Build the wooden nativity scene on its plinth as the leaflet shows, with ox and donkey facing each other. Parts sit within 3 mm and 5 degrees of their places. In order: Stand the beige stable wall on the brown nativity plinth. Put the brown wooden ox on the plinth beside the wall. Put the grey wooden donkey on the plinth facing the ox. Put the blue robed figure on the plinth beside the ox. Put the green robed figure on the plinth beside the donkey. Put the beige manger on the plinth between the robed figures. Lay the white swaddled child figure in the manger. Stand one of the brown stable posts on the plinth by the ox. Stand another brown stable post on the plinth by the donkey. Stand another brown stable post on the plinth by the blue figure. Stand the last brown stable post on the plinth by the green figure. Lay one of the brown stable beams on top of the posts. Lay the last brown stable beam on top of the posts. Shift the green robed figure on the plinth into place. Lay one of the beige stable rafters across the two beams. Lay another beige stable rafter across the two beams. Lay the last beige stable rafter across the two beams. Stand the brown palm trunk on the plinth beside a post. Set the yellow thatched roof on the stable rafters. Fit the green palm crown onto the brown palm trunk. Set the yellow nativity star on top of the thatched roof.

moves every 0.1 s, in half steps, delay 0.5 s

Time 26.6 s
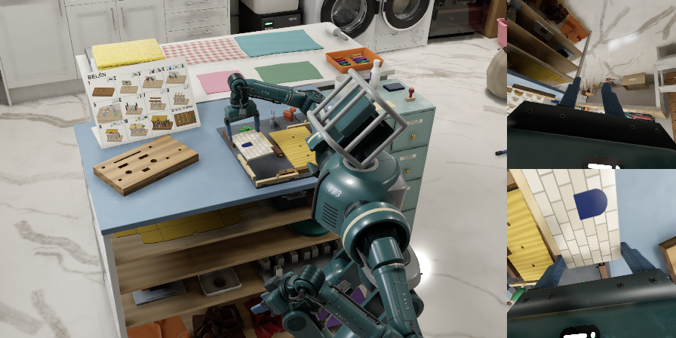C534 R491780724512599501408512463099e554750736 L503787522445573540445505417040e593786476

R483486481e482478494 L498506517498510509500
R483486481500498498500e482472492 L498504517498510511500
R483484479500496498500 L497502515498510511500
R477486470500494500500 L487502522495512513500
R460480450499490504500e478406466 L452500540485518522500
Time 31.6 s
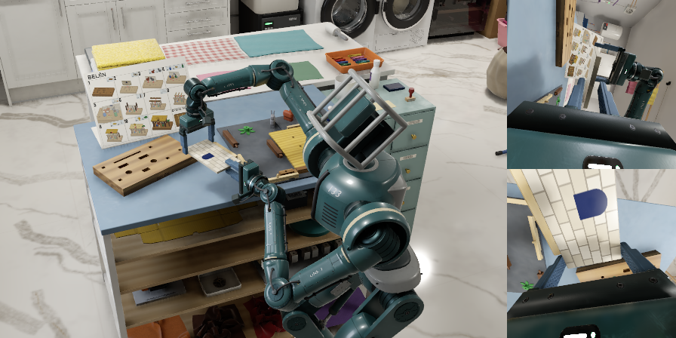C534 R453763677500600500423500436099e522709707 L478761648435500576499400499026e520802543

hold
L500500500500498500474
hold
hold
hold
L500500500
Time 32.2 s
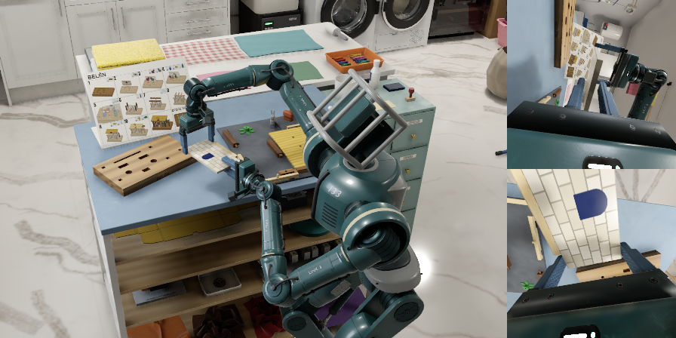C534 R453763677500600500423500436099e522709707 L476761650435500576499400499026e519800546

hold
hold
hold
R500500500500500502511
hold
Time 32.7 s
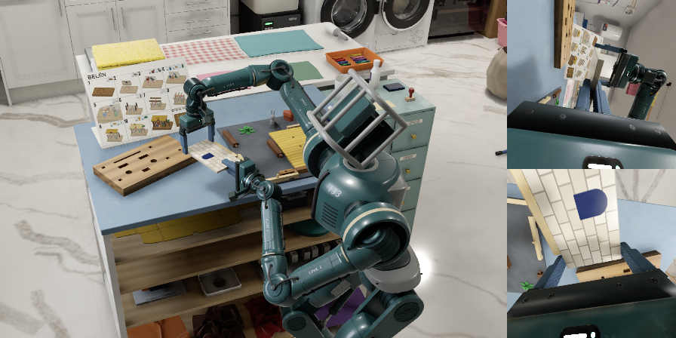C534 R453763677501600500423500436099e522709707 L476761651435500576499400499008e519801546

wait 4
R500490500
R500480500500500500460
R502464500500500500460
R506452499501500498460
R520450499502500500460
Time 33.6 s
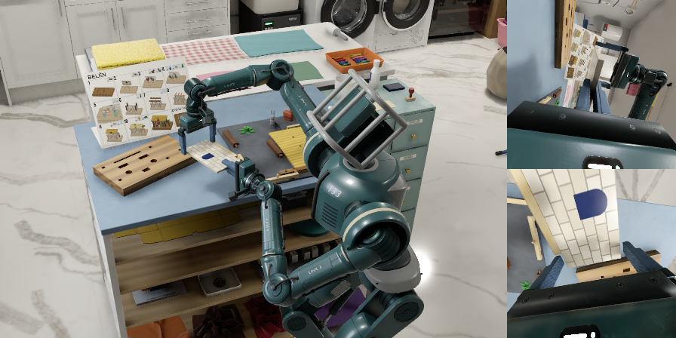C534 R453763677500600500423500436110e522709707 L476761651435501576499400500008e519801546

R539456501500500500460 L500500500500500502500
R566466503500502500460 L500500500494500510500
R587474504500502500460 L500500500486500518500
R595478505500500500466 L500500498476502528500
R591482503 L501500498468502538500
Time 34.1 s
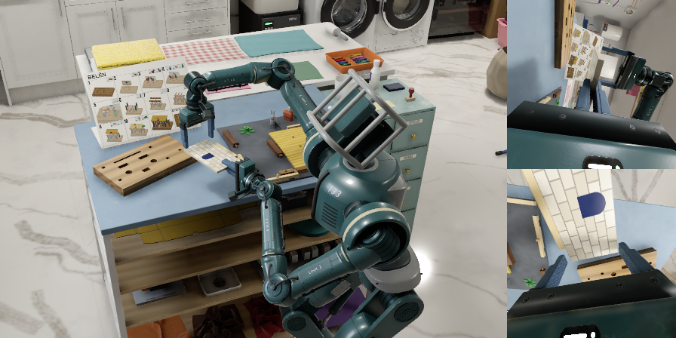C534 R454756677500600500423500436092e523707706 L476761651435500576499400500008e519801546

R570488502 L501500498463500545500
R546492502 L500500498460500548500
R521496501 L500502498460500548500
L500502498460502548500
L500500498460502548500
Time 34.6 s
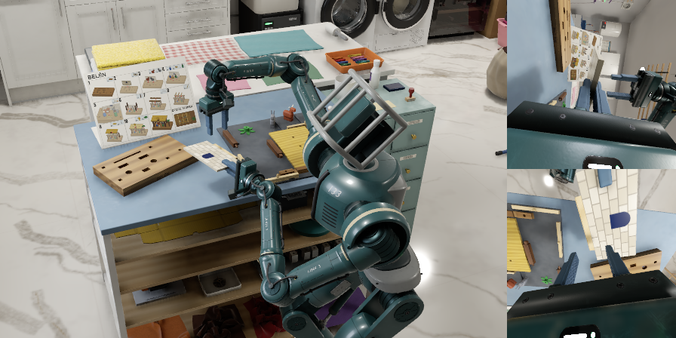C534 R472747677499600500423500436047e536707714 L476761650435500576512401510008e517797543

R500500500 L500500498460500548500
L502500500460500548500
L500500498460500548500
L500500498461500546500
L500500498465500543500
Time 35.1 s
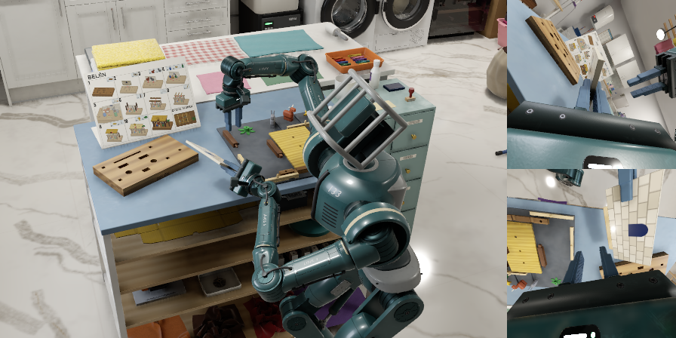C534 R483745678500600500423500436031e543709719 L476762650436500577555431546008e509780535

L502500500475502533500
L502500500482502521500
L500500500492500510500
hold
hold
